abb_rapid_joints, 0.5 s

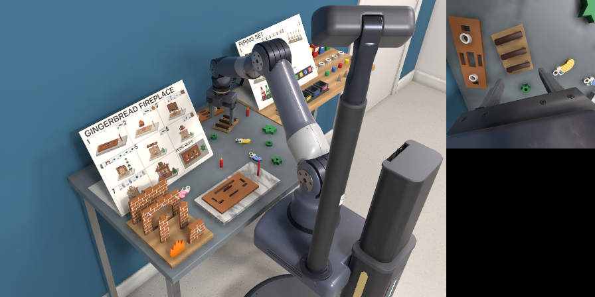R joints 15 54 61 0 65 -122, 611 -143 62, 0 0 -100, -95 -31 0, 76. Torso joints 525. Base. Camera -394 841 1060, 55 -54 -63, -70 -71 0
MoveAbsJ [14.5,54.3,61.0,-0.2,64.7,-122.3], vmax, fine, tool0;
g_MoveTo 76.0;
Set_torso [525.2];
Set_base [0.0,0.0,0.0];

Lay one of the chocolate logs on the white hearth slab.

MoveAbsJ [14.4,54.8,60.4,-0.2,65.1,-122.7], vmax, fine, tool0;
Set_base [-0.1,0.2,0.0];
